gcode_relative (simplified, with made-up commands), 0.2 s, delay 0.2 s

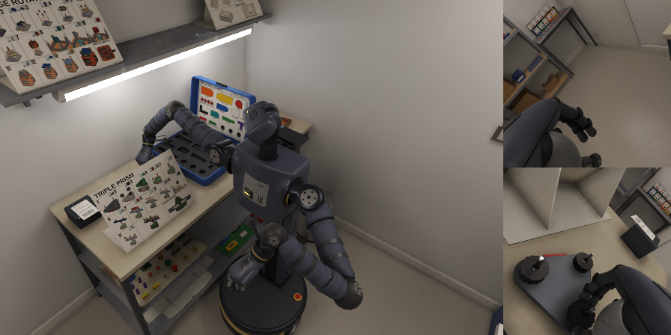R 163 -722 34, 0 0 -100, 92 40 0, 33, tips 14 22 124, 24 70 125, 6 69 125, -10 42 56, -22 42 51. L 437 201 247, 0 0 -100, -94 34 0, 21, tips 15 -29 125, 24 -65 125, 7 -65 125, -10 -41 66, -21 -39 60. Base. Camera 853 568 1192, -60 -48 -64, -64 77 2

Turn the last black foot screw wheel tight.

T1 G91 G1 X0.1 Y0.6 Z0.0 A0.0 B-0.1 C-3.3 S34.2
T1 M100 (thumb) -2.1 -9.0 1.0
T1 M100 (index) 0.4 4.9 0.6
T1 M100 (middle) -0.1 5.5 0.8
T2 G91 G1 X0.0 Y0.0 Z0.0 A0.0 B0.0 C0.0 S21.5
